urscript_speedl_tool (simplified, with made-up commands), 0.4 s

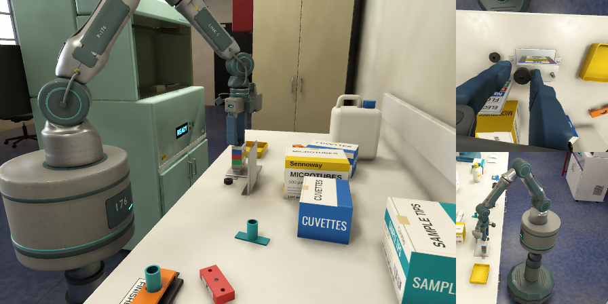R 37 280 1040, 0 100 1, 49 0 87, 38. Camera 399, 0 30 95, 100 1 0

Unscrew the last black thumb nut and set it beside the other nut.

speedl(in_tool([-0.027, -0.015, -0.002, 0.01, -0.02, 1.88]), a=5)
rq_move(147)
